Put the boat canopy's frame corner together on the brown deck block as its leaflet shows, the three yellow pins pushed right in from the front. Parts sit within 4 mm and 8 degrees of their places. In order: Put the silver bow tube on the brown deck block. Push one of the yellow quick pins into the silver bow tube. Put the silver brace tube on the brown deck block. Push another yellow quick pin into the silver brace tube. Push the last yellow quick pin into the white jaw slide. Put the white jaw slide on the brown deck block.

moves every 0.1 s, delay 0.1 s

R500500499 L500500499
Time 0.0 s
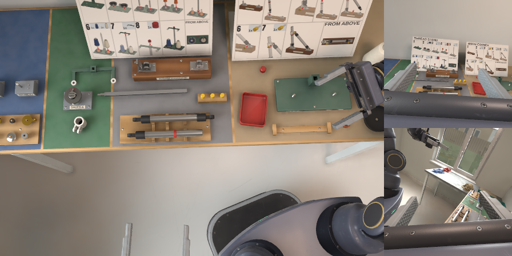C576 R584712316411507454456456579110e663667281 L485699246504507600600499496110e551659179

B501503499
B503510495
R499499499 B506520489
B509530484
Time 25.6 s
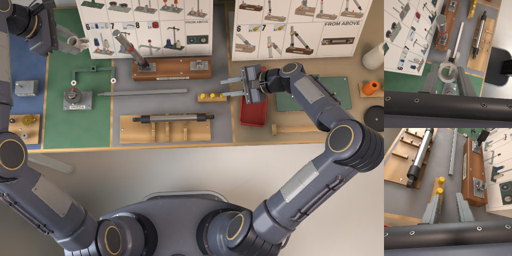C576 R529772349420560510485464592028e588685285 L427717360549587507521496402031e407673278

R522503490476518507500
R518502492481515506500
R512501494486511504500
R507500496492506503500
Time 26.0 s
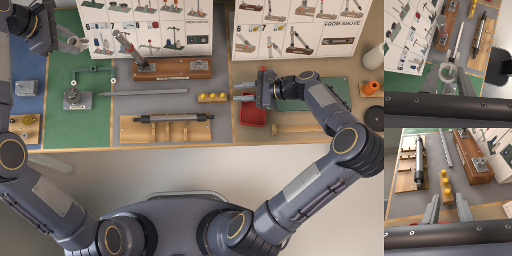C576 R537773346418555512511495599028e590685283 L427717360549587507521496402031e407673278

hold
hold
hold
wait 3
R499499499
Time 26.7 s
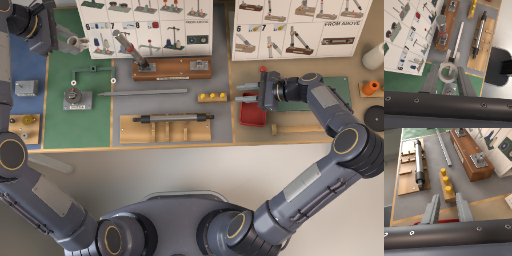C576 R538773345417554512514500599028e590686282 L427717360549587507521496402031e407673278

hold
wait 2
R495503500
R489506501499500500500
R481512502
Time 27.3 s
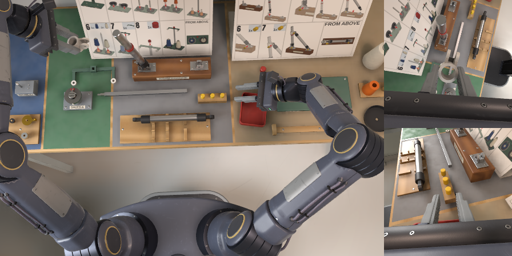C576 R537774345417554512514500599028e590686283 L427717360549587507521496402031e407673278

R477516503
R477516503
R482514502
R489510501
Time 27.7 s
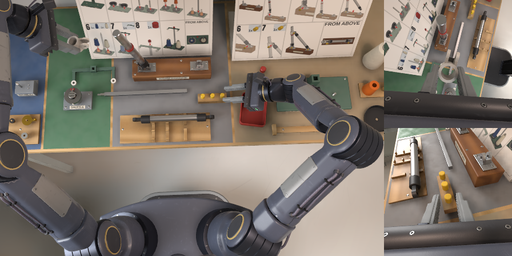C576 R528780347417554512514501599028e589690288 L427717360549587507521496402031e407673278

R494506500
hold
hold
R500500499500500500472
hold
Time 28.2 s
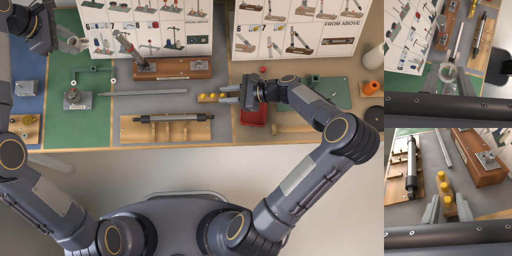C576 R526783347417554512514501599028e589692290 L427717360549587507521496402031e407673278

hold
R500499499
hold
hold
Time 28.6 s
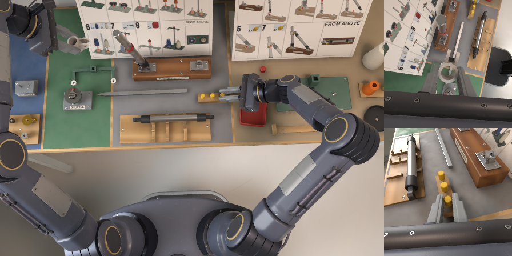C576 R526783347417554512514501599013e589692290 L427717360549587507521496402031e407673278

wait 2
R500495499
R500489499
R500479499
R499472499501500499500
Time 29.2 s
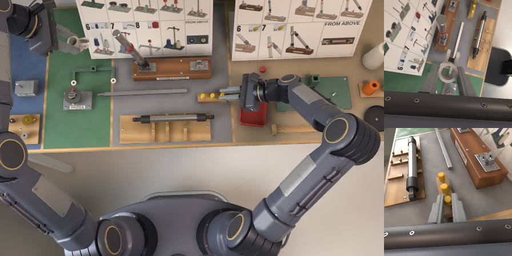C576 R526780347417554512514501599013e588689289 L427717360549587507521496402031e407673278

R495471499505498497500
R489477500510496494500
R481486502516494490500
R475493503521492487500
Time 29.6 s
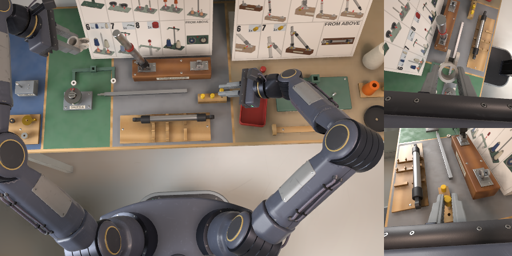C576 R524771347419557513512493599013e585683284 L427717360549587507521496402031e407673278

R470499503524489483500
R468502503526488481500
R467503503526487480500
R468503503524486479500
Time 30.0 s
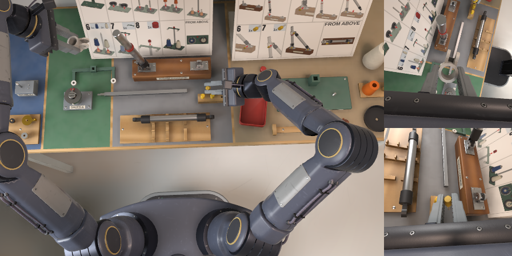C576 R512770349431568523492461592013e579677283 L427717360549587507521496402031e407673278

R468503503523485477500
R468504503521484477500
R467504503519483476500
R468504503518483475500
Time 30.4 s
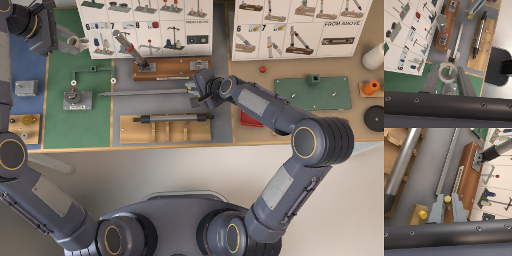C576 R498772350448578535458441569013e563671285 L427717360549587507521496402031e407673278

R468503503517483475500
R468502502515483475500
R468502503514483474500
R468503503512482473500
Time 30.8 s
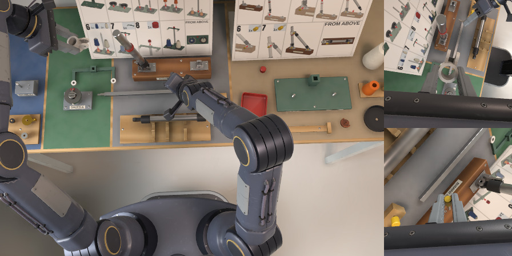C576 R485774352467584543424449540013e532666282 L427717360549587507521496402031e407673278

R467503503511481472500
R469503503509482473500
R473505503507484476500
R479507504505487481500
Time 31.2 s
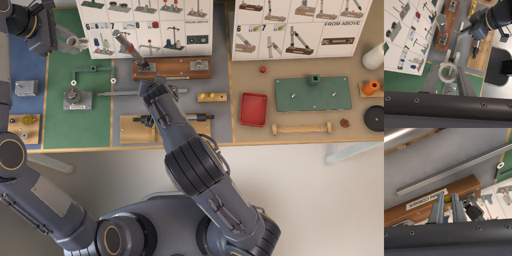C576 R472775354488585551403479511013e501671272 L427717360549587507521496402031e407673278

R487508505503492487500
R494507504502496494500
R498505502501498498500
R500503501
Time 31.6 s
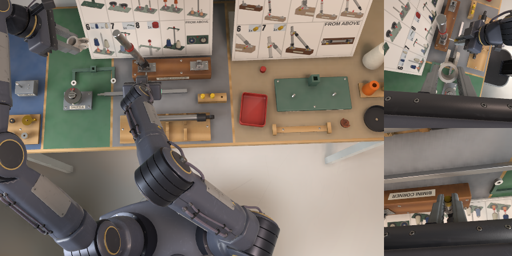C576 R465778356498584554400500498013e489678269 L427717360549587507521496402031e407673278

hold
hold
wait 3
R502499499
R503499499
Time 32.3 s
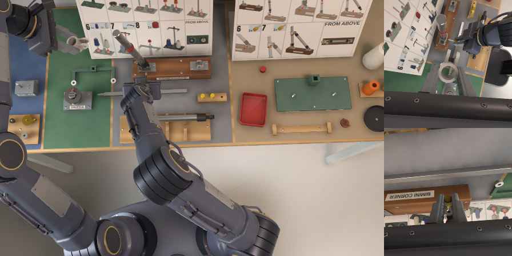C576 R465779357498584554400500497013e489679269 L427717360549587507521496402031e407673278

hold
hold
hold
R500499500
R500499502499501500500
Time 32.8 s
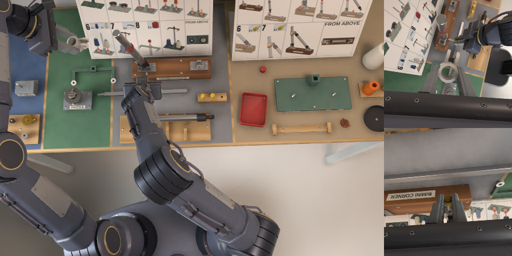C576 R465779357498584554400500497013e489679269 L427717360549587507521496402031e407673278

R501499505
R501499507
R501499509
R500499509
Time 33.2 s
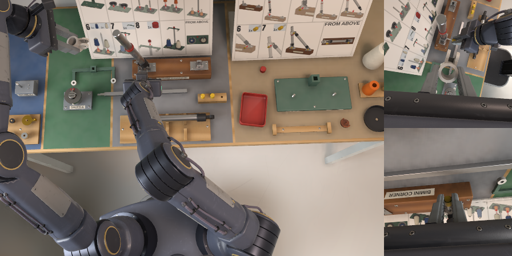C576 R465779359499584554400500498013e490679271 L427717360549587507521496402031e407673278

R501499510
R501499512
R501499512
R501499511
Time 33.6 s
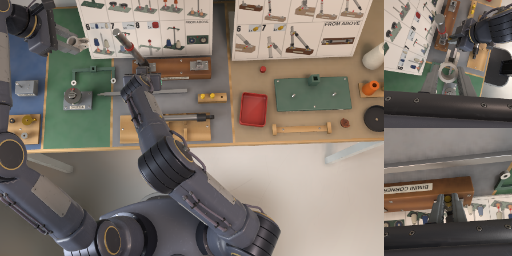C576 R465779364499585553400500498013e491681275 L427717360549587507521496402031e407673278

R501499507
R501499504
hold
hold
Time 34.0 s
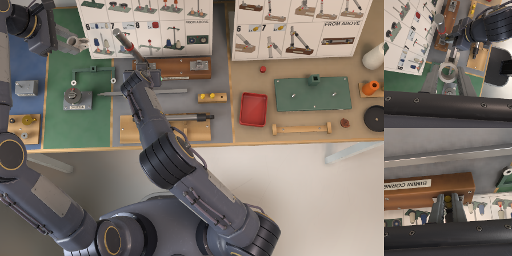C576 R465779366499585553400500498013e491682278 L427717360549587507521496402031e407673278

hold
R501499500500500500514
hold
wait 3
R499499499
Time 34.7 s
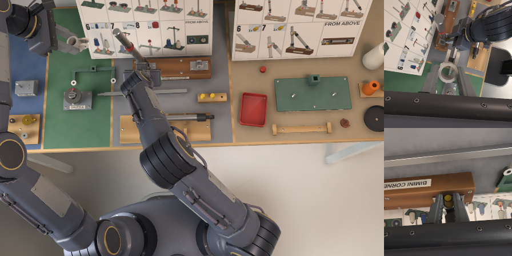C576 R465779367499585553400501498024e491682278 L427717360549587507521496402031e407673278

hold
hold
hold
hold
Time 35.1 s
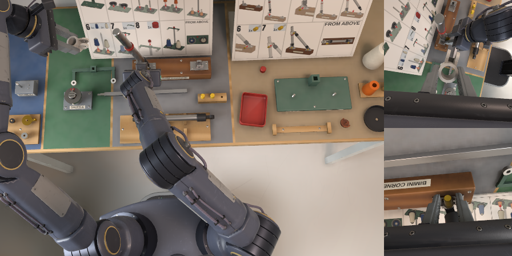C576 R465779367499585553400500498027e491682278 L427717360549587507521496402031e407673278

R501497497 L506499502
R501494494500500501500 L511499506
R503490489499502503500 L519500511
R504489484498504505510 L525501515
R506489480496508510500 L526501515
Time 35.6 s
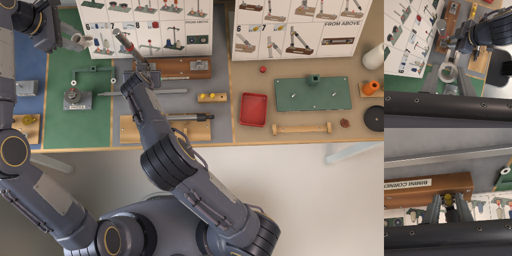C576 R465777365498585553400499499027e492680276 L431717363549587507521496402031e409674281

R508492479494511516500 L521500512
R511495479491515521500 L513499507
R512498480489518523500 L506500503
R512500480487520523500 L502499500
